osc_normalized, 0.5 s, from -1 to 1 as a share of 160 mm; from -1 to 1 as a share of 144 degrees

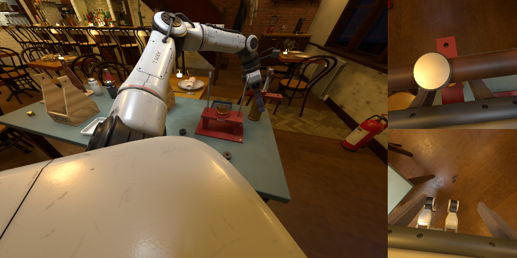R 434 -76 243, 0 0 -100, 0 -100 0, 128. L 569 472 74, 37 -28 -88, -59 -81 0, 64. Base. Head 70 40. Camera 99 80 375, 26 72 -64, 94 -34 0

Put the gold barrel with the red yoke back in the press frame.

[0.000, 0.000, 0.000, 0.000, 0.000, 0.000, -1.00, -0.002, -0.003, 0.086, 0.000, 0.000, 0.000, 0.33, 0.000, 0.000, 0.000, 0.000, 0.000]
